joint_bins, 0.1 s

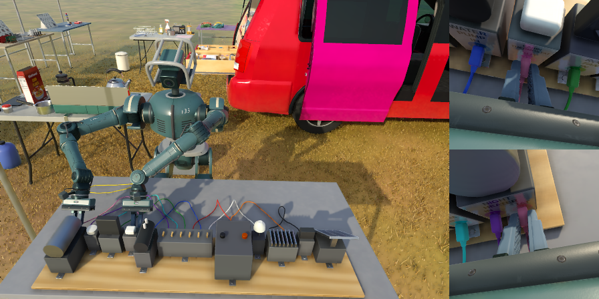R joints 81 57 -96 93 -127 49 53, 607 -319 52, 64 -1 -77, -1 -100 1, 12. L joints 101 -13 -129 64 -105 52 93, 604 -81 52, 64 1 -77, 1 -100 0, 12. Torso joints 311. Base. Camera 1349 263 894, -85 0 -52, -2 100 2

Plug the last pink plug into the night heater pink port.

128 131 128 133 125 129 131 0 129 130 130 135 123 131 134 0 128 128 128 128
